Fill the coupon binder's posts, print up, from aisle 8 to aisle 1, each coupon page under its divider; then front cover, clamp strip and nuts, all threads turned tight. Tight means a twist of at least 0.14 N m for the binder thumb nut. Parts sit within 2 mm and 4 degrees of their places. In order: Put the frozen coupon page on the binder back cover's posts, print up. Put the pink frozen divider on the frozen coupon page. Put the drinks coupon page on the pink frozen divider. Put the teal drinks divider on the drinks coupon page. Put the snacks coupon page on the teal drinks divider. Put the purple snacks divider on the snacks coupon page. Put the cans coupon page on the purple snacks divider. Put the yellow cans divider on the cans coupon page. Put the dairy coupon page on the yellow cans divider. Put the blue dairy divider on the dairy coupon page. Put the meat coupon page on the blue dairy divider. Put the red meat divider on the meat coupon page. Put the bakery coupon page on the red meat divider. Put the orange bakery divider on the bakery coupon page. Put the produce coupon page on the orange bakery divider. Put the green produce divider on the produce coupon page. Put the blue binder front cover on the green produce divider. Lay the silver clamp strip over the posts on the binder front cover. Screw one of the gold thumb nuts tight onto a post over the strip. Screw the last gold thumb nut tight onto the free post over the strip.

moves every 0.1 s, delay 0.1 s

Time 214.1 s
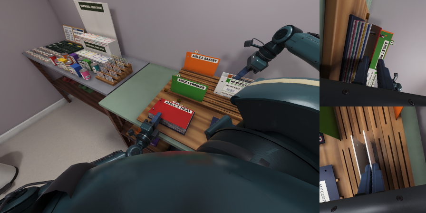C548 R602583377472595516550500587001e617536292 L501609336549500587494400503018e414589247 E465549

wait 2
R500499500
R500494500 L500500499
R500485500 L501500498
R499473498502500499500e500503500 L503500494
R498461496504500498500 L506500490
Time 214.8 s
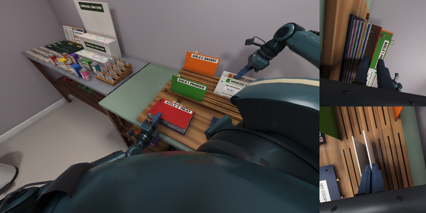C548 R602579377472595517550500587001e617536292 L501609335549500587494400503018e414589247 E465549

R497453494505500497500 L508500485
R496448493506500496500 L509500483
R494446493507500495500 L509499483
R493446492508499495500 L509499483501500500500
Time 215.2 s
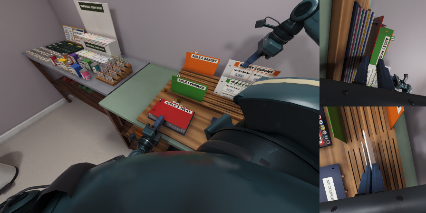C548 R600559375477594525550490586001e618536291 L504610329549500587494400503017e414591244 E465549

R488455491 L505495485503500499500
R480468491499500501500e497491508 L499490488507500497500
R469485491492500505500e496485510 L491485494511500495500
R460498490487500508500e496483509 L484480497515500494500
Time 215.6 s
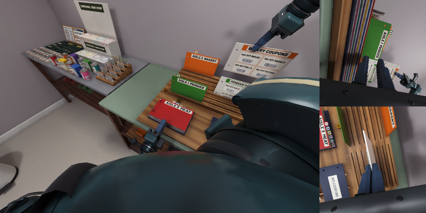C548 R593542371478594528550486586001e616531294 L505606323548493587491400496017e413593241 E465549

R455505489484500510500e495490512 L482478498517500493500
R454507489484500510500e494497516 L481477498518500492500
R454508489484500510500e493503518 L482477497517500493500
R454508489483500510500 L483478497516500494500
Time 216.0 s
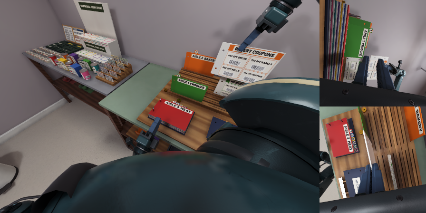C548 R575544366465594507550512586001e614529300 L498597322546467582481406473017e411591241 E465549

R453512487483500510500 L486482498513500494500
R452518486484500510500 L491489499509500496500
R452522485484500510500 L496494499505500498500
R452524485483500510500
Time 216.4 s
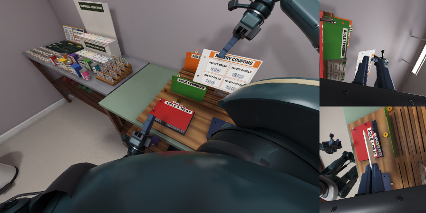C548 R552551360451585482546543578001e611530306 L492591321543450575475413457017e410590242 E465549

R452525486484500510500
R452526486484500510500 L500500500
R452525485484500510500
R452525485484500510500
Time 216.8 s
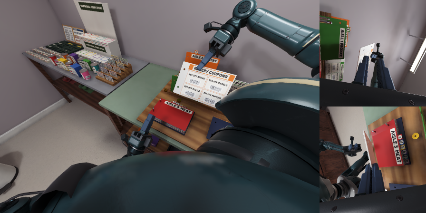C548 R534561354441573465539564567001e608532312 L492590321543450575475413457017e410590242 E465549

R452525486484500509500 L500500501
R453524487484500509500 L501498502
R460520489487500508500 L503496506
R470515492490500506500 L506493510
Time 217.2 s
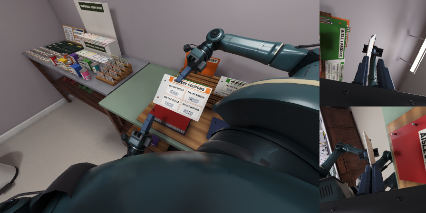C548 R514571348432554450529582550001e602537321 L493590322543450575475413457017e411590242 E465549

R482510495494500504500 L506493511
R493504498 L505494509
L503496505
hold
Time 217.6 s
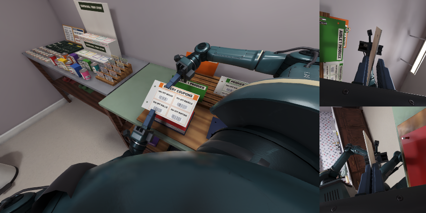C548 R507575346430547446525587543001e599538323 L495587326543450575475413457017e413590245 E465549

L500500500
hold
R500500500
L500500500500500500482
hold
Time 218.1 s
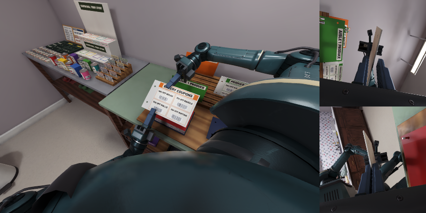C548 R507575346430547447525586544001e599538323 L495587326543450575475413457009e413590245 E465549

hold
hold
hold
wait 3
R500500500500500500514
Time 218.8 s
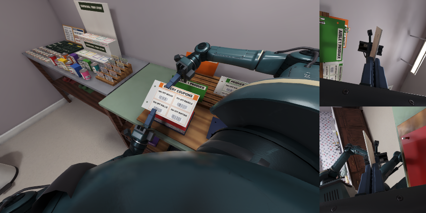C548 R507575346430547446525586544001e599538323 L495587326543450575475413457001e413590245 E465549

hold
hold
hold
R501499501
R502497504
